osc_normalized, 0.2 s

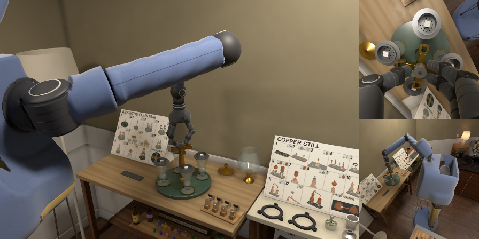R 759 -331 245, -1 0 -100, -65 76 0, 30, tips 0 -27 177, 15 26 178, -15 26 178. Base. Camera -539 -864 891, 87 36 -35, 36 -93 -6

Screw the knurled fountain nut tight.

[0.006, 0.005, 0.001, 0.005, -0.011, 0.582, 0.60, 0.000, 0.000, 0.000, 0.000, 0.000, 0.000, 0.000, 0.000, 0.000, 0.000, 0.000, 0.000]
